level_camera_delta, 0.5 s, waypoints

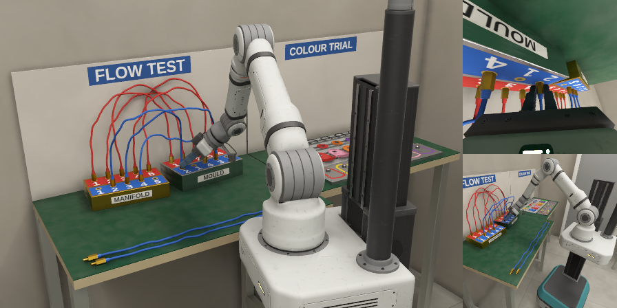R -170 652 1662, -75 65 12, -17 -1 -99, 14. Base. Camera 1532, -1 35 94, 100 2 0

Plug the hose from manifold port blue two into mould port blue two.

R501497499500499501515 B500500500
